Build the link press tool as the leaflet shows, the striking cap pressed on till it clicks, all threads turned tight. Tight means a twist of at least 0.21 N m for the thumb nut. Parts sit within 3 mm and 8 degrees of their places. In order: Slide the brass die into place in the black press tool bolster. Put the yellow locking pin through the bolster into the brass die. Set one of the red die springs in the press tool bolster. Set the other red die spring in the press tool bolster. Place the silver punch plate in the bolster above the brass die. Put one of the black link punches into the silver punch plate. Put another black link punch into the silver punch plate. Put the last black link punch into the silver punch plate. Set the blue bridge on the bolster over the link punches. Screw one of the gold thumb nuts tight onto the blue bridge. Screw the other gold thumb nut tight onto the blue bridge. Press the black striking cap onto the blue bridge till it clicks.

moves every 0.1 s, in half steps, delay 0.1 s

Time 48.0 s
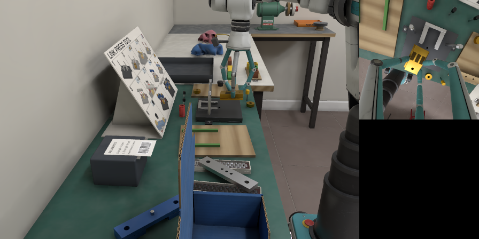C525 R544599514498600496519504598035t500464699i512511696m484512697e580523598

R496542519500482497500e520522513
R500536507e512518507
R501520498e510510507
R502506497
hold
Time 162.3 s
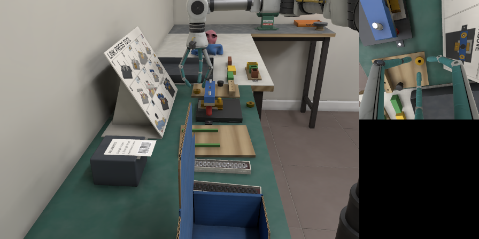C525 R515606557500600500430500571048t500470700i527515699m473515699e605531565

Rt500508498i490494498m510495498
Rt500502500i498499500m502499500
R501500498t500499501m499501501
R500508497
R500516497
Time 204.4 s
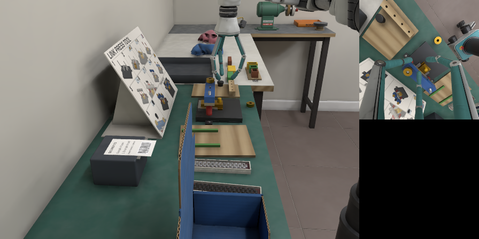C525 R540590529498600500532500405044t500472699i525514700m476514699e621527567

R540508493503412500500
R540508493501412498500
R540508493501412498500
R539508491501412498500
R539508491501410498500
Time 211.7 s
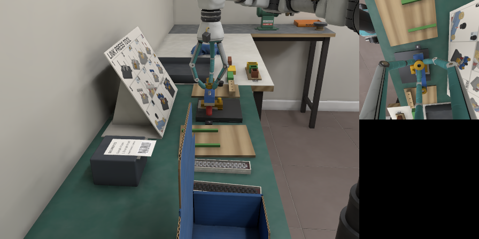C525 R523589501500600500428500569024t500482698i516509699m484509699e588528560

R502514497
R502514497
R502512497
hold
hold
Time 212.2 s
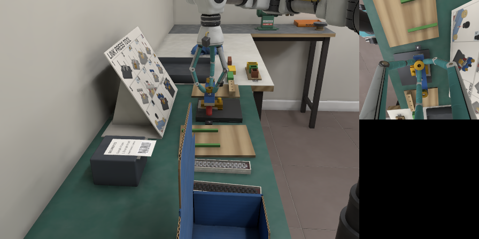C525 R523592501500600499428501570024t500482698i516510699m484509699e588529560

hold
hold
R501498496500514500500
R501498496500536500500
R501498496500572500500
R501498496500606500500
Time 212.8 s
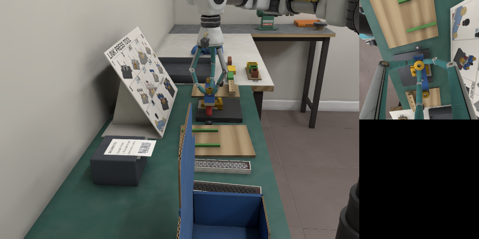C525 R523592501500600499437501578024t500482698i516509699m484510699e588530560

R501498496500628500500
R501498496500638500500e506500502
R501498496498642499500
R502498497498642499500t500516495i476485490m523485490
R502498497500642497500
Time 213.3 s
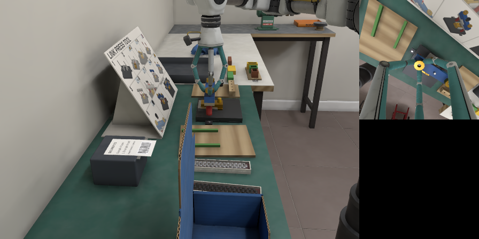C525 R523592501500600499524501597024t500482698i516509699m485510699e588530560

R501498496501642498500e504498501
R501498496501642498500
R501498496501642498500i476487490
R502498497500642500500
R502498497500642500500
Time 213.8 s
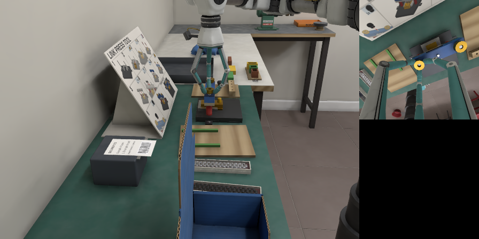C525 R523592501500600499596500529023t500482698i516509699m485510699e588530560

R502498497500642500500e508498503
R502498497500642497500
R501498496500640497500
R501498496500640497500
R502498497501640498500
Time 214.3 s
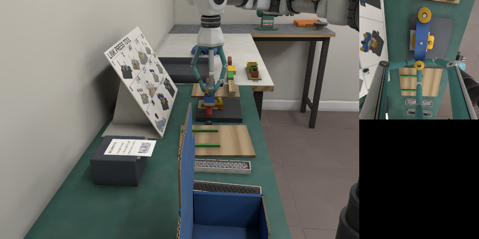C525 R523592501500600499574499433023t500482699i516509699m485509699e588530560

R502498497501642498500e505496504
R502498497501642498500
R502498497500642500500
R502498497500640500500
R502498497500634500500
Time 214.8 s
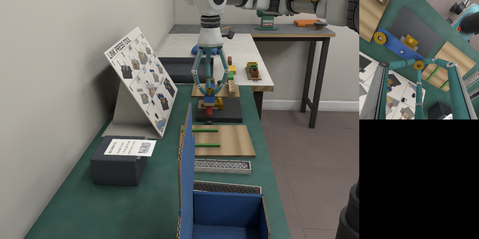C525 R523592501500600499481499402023t500481699i516509699m484509699e588529560

R502498497498596499500
hold
hold
hold
hold
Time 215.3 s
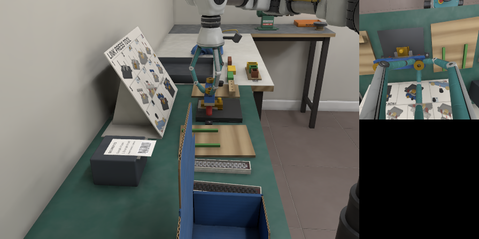C525 R523592501500600499434499425023t500481699i515510699m484509699e589530560

hold
R501498496500498500500t500509498i488493496m512493496
R501498496500488500500t500499500i500500501m500500501
R501498496502448501500i501500500m499500500
R502498497502406501500t500499500i501501500m499501500e504496501
R501498498502376501500t500499499i502501499m499502499
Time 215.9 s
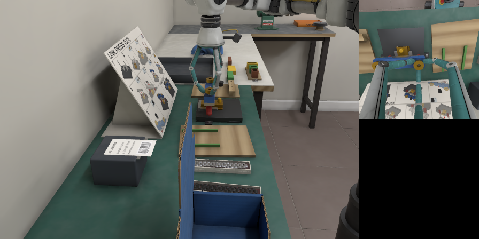C525 R523593501500600499455499411028t500479699i516510699m482509699e588530560

R501496498500364500500t500498500i502501500m499502500
R501498498499360502500i502501500
R501498498499360502500i502501500m498501500
R501496498500360503500t500499500i502501500m498501500e506498502
R502496497500360503500
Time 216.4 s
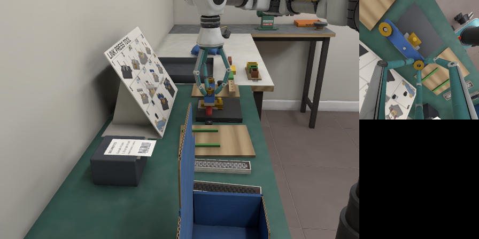C525 R523592501500600499551499414033t500477699i520512699m480511699e588530560

R502496497500358503500i502500500m499501500
R502498497500358503500t500499500
R501498498500358503500
R501498498502360501500e503498502
R501498498502360501500
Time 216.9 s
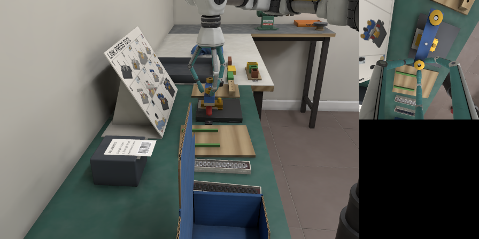C525 R523592501500600499599500489036t500476699i521512699m479512699e588530560

R501496498500360500500
R502496497499358502500
R502496497499358502500
R502498497499358502500e508498503
R501498498500360503500
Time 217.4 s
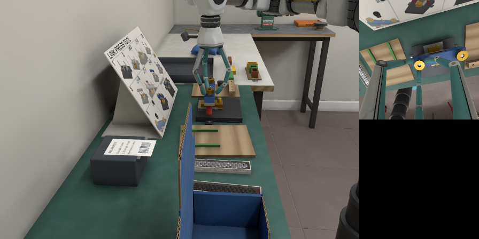C525 R523592501500600499552501585036t500475699i521512699m479512699e588530560

R501498498500360503500
R501498498500360503500
R501498498500358500500
R502496497500358500500e503498502
R502496497500358500500
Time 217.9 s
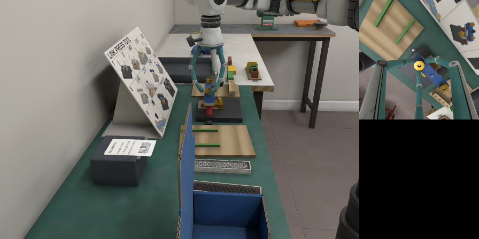C525 R523592501500600499454501589036t500475699i521512699m479512699e588530560

R502496497500360503500
R501498498500360503500
R501498498499360502500
R501498498500358500500e503498502
R501498498500366500500
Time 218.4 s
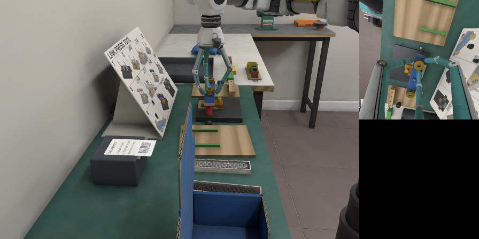C525 R523592501500600499401500517036t500475699i521512699m479512699e588530560

R502496497500404503500
R502496497500448500500
hold
R500498497
hold
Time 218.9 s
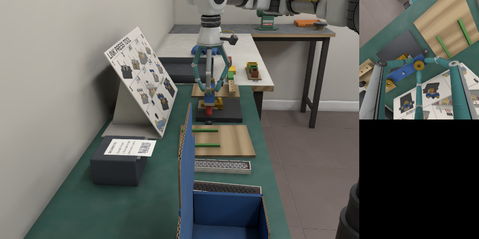C525 R523592501500600499407500465036t500475699i521512699m479512699e588530560

hold
Rt500504500i496498500m504498500
R502498497500504500500i492496500
R502498497500508500500t500504501i497498501
R502498497500520500500t500504500i497498500m504498500
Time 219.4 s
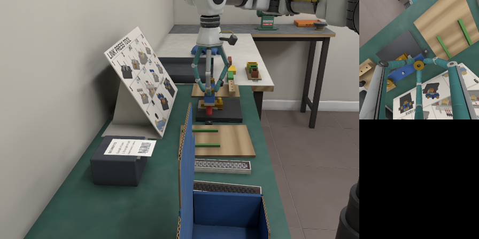C525 R523592501501600499406500466028t500479699i517510699m482511699e588530560

R501498498502556501500t500499500i501501500
R501498498500594500500t500504498i494497498m505497498
R501498498500624500500t500512496i485492495m512491495
R502498497500636500500t500519494i477487491m519485491e508498503
R504498498501640498500t500517495i480489492m517485492
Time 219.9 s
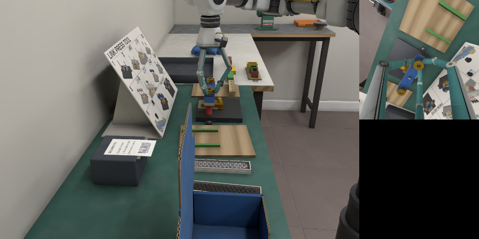C525 R522592501500600499405500530024t500481699i515509699m485512699e588530560

R504496498501640498500t500513496i485491494m513486494
R504496498500640497500t500515495i483489493m515484493
R502496497501640498500t500516495i480488492m517483492
R502496497501640498500t500518494i477487491m519481491e506498502
R502496497501640498500
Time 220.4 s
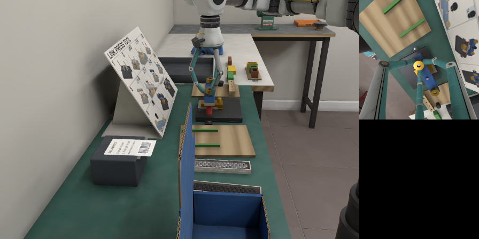C525 R522592501500600499476501597023t500481699i514509699m485511699e588530560

R504496495500640500500
R504498495500640500500i479486491
R504498495500640500500m519480491
R504496495498640499500e506498502
R502496494498640499500
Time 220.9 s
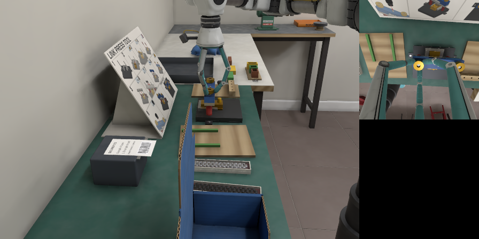C525 R523593501500600499570501571023t500481699i514509699m485511699e589530560

R502496494500640497500
R500496493501642498500
R499496494501642498500m519479490
R499496494500640500500e508498503
R499498494500640500500
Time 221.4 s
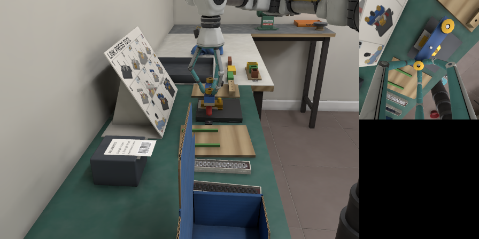C525 R523593501500600499594500467023t500481699i514509699m485511699e588530560

R498498496500640500500
R498498496500640500500
R497496498500640500500m518478490e505498504
R497496498500642500500
R497496498500642500500
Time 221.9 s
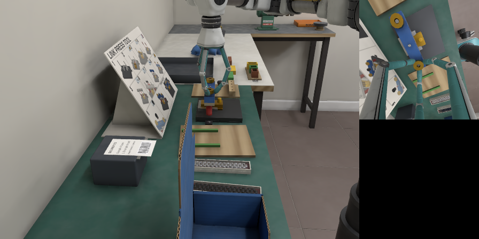C525 R523593501500600499531499405023t500481699i514509699m484510699e588530560

R498498499498642499500
R497498500500640500500
R497498500501632498500e506496502
R499498502501596498500
hold
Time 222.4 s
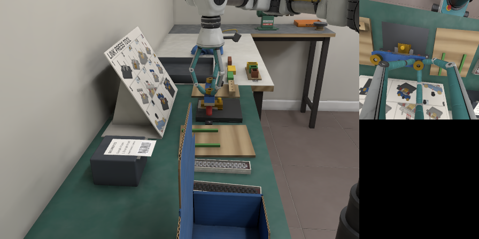C525 R523593501500600499438500422023t500481699i514509699m484510699e588529560

hold
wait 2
Ri480486491m518478490
Rt500509497i490493496m509489496
R499496502500496500500t500499500i499500500m500500501
R499496502499470502500i501500500m499500500
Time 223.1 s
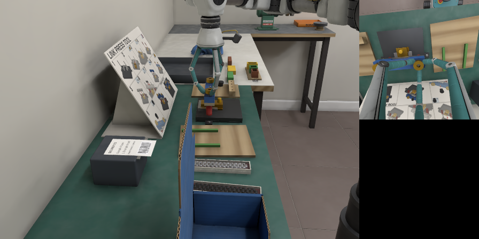C525 R523593501500600499434500425025t500480699i515509699m484511699e588529560

R500498500500426503500t500499500i501500500m498500500
R500498500500388503500t500498500i501500500m498500500
R501498498502368501500m498501500
R501496498502362501500t500499500i500499499
R502498497499360502500i500499499
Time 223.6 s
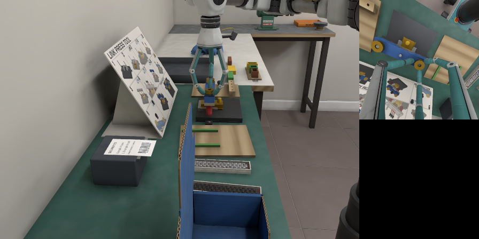C525 R522593501500600499501499400031t500477699i518512700m481512699e588530560

R502498497499360502500e505496504
R502498497499360502500
R501496498500358503500
R501496498500358503500
R501496498500358503500
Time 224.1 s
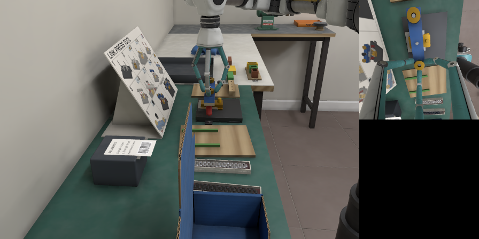C525 R522593501500600499586499450031t500477699i518511699m481512699e589530560

R502498497500360503500
R502498497502360501500t500499500i502501500m499501500e504498501
R502498497502360501500
R501496498500358503500i503501500m499500500
R501498498499358502500m499500500
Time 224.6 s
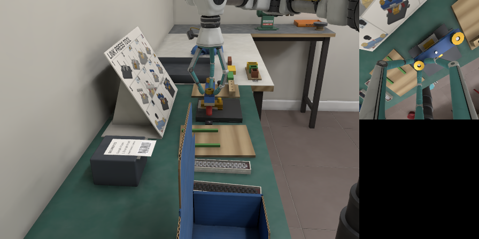C525 R523593501500600499588500548034t500476699i520512699m480512699e588530560

R501498498499358502500m499500500
R501498498500360500500t500499501i500500501e503498502
R502498497500360503500
R501496498500360503500
R501496498499358502500
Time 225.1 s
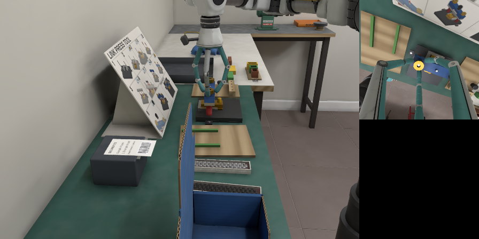C525 R522593501500600499494501600036t500475700i521512700m479512699e589530560

R501496498500358500500
R502498497500360500500e503498502
R502498497500360503500
R501496498500360503500
R501496498499358502500
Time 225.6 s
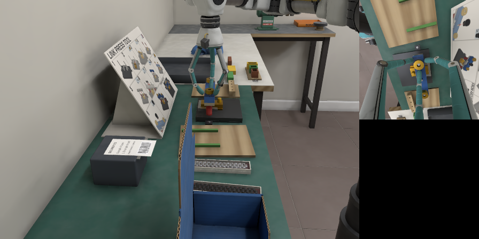C525 R522593501500600499417500555036t500475700i521512700m479512699e589530560

R501498498500358500500
R502498497500358500500e503498502
R502498497500384503500
R502496497500428503500
hold
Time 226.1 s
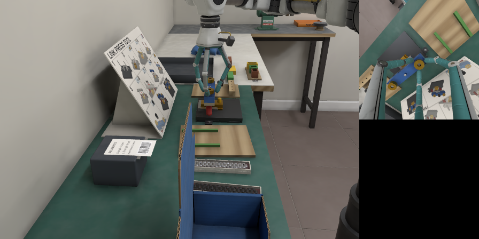C525 R522593501500600499405500470036t500475700i521512700m479512699e589530560

R501498498500490500500
R500498497
hold
Rt500504500i497498500m502498500
Rt500506500i495497500m504497500
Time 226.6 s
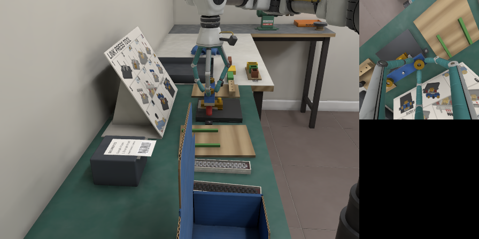C525 R522593501500600499406500466032t500478700i519511700m480511699e589530560

R501498498500502500500t500506500i495497500
R501498498500508500500t500501499i499499499m504498500
R501498498500520500500t500504498i495497498m503498499
R501498498500556500500t500512496i486492495m512493496
R502496497501594498500t500519494i477488491m519489492
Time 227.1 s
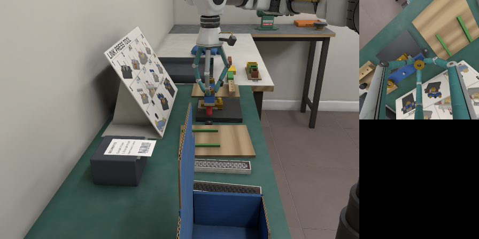C525 R522593501500600499403500477025t500480699i518509699m485509699e589530560

R502496497501624498500t500515495i481491493m514491494
R501496496501636498500t500514496
R500496497501640498500e506496502
R500496497500640500500t500516495i479489492m516489493
R500496497500640500500t500518494i477488491m519488492
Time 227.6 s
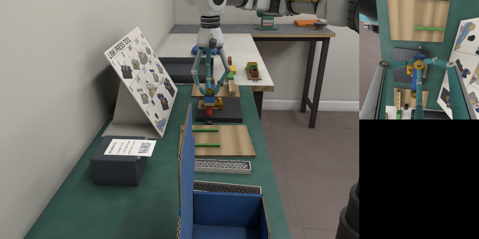C525 R523593501500600499425501566024t500481699i516509699m485508699e588530560

R500496497500640500500t500520493i476487490m522487490
R500496497501640498500
R500496497501640498500m522487491
R500496497501640498500e503496502
R500496497500642500500
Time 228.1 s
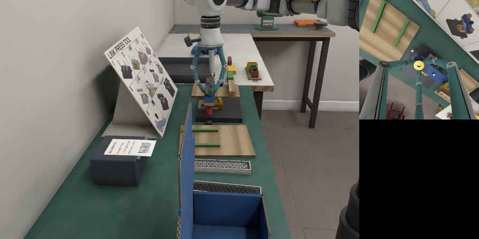C525 R523593501500600499517501599023t500482699i515510699m484508699e588530560

R500496497500642500500
R501496498500642500500t500519494i477485490m524487490
R500496500501640498500
R500496500501640498500e503498502
R498496499501640498500
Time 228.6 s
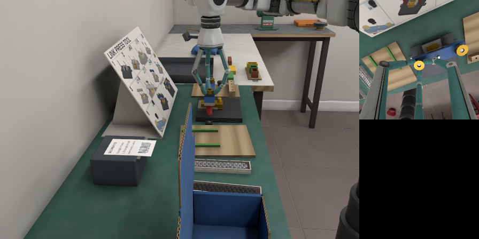C525 R523593501500600499593500537023t500482698i516509699m485509699e588530560

R500496500500640500500
R501496498500640500500
R501496498500642500500
R501496498501642498500e504496501
R501496498501640498500t500515496i479488492m519487492
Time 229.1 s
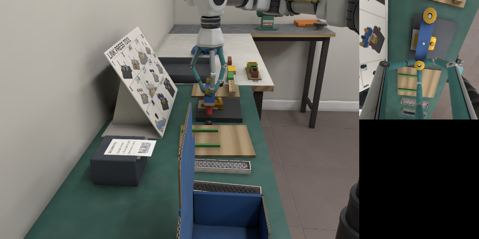C525 R522593501500600499580499439023t500482698i516510699m485510699e588530560

R501496498501640498500t500512497i483490494m515489494
R501498498501640498500t500514496i480488492m518487492
R501498498498640499500t500512496i482490493m515489493
R501496498500640500500e506498502
R502496497500640500500m515490494
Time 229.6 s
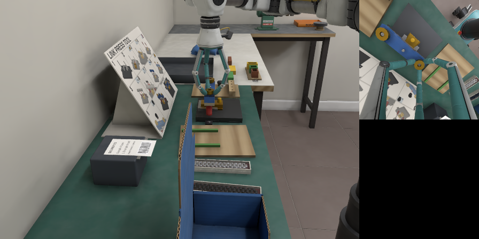C525 R522593501500600499480499402024t500482699i516510699m485509699e589530560

R502496497501634498500
R502496497500596500500
R502496497500552500500
hold
hold
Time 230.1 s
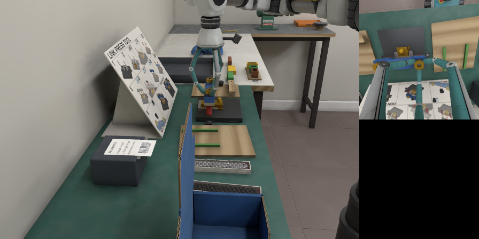C525 R522593501500600499434499425024t500481699i516510699m485509699e589530560

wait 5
R501496496
hold
hold
R502496497500498500500t500507498i491496497m508495497
R502496497500488500500t500501500i500500501m500501500
R502496497500450500500t500499500i501501500m499501500
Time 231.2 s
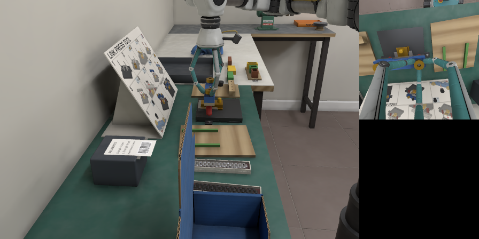C525 R522593501500600499435499424025t500480699i517510700m484509699e588530560

R502496497500408500500t500499500i501501500m499501500
R501496496499378502500t500498500i502500500m499501500e503496502
R502498497499366502500t500498500i502501500m498501500
R501498498500362503500
R501498498500362503500
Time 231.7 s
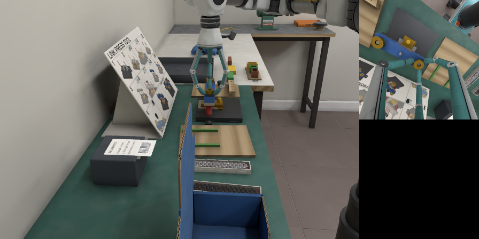C525 R522593501500600499510499401032t500477699i519512700m481511699e588530560

R501496498500360503500i502500500m499501500
R502498497502360501500t500499500m499501500e504498501
R502498497502360501500i501500500m499501500
R502498497502362501500
R502498497499362502500m499500500
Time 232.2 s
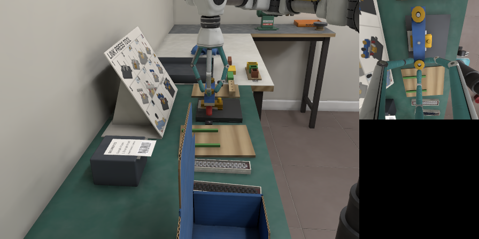C525 R523593501500600499594500466035t500476699i521512700m480512699e588530560

R501498498499360502500
R501496498499360502500
R501496498500360503500e506496502
R501498498500360503500
R502498497500360503500
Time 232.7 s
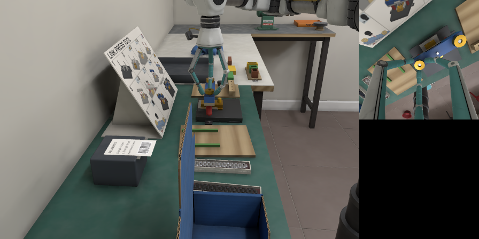C525 R522593501500600499584501554035t500476699i521512700m479512699e588530560

R502498497500360503500
R501496498499362502500
R501496498500362500500
R501498498500362500500e503496502
R502498497500360503500
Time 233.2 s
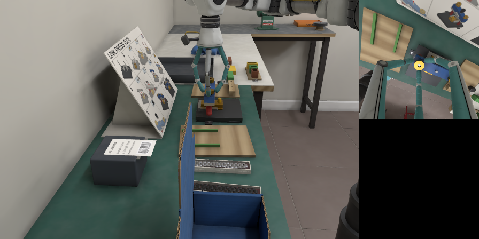C525 R522593501500600499499501600035t500476699i521512700m479512699e588530560

R502498497500360503500
R502496497500360503500
R502498497500360500500
R501498498500360500500
R501496498499360502500e506498502
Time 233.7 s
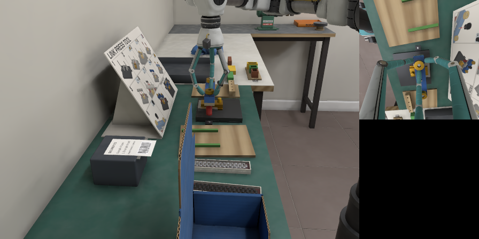C525 R522593501500600499414501551035t500476699i521512700m479512699e588530560

R501496498499360502500
R502496497500368503500
R502498497502406501500
hold
R501498498500482500500
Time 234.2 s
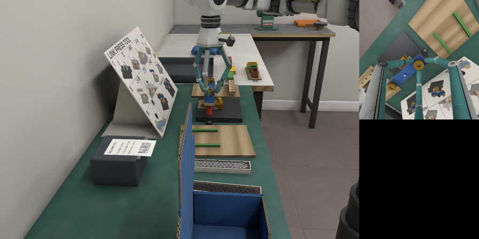C525 R523593501500600499403500474035t500476699i521512700m479512699e588530560

hold
hold
hold
Rt500505500i495497500m504498500
R502498497500504500500
R502498497500508500500t500505500i495497500m504498500
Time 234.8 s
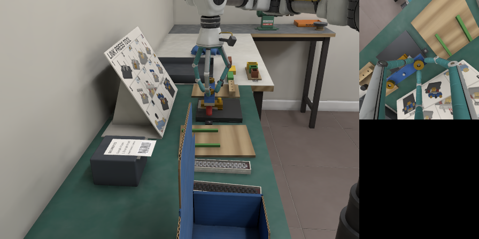C525 R522593501500600499404500472030t500479699i518510700m481511699e588530560

R502498497500520500500t500499500i497498500m504498500
R501498498500554500500t500504499i495497498m504498499
R501498498501594498500t500511496i486493494m512492495
R501498498501622498500t500519494i477489491m520487492e503496502
R502498497501634498500t500520493i475488489m522485490
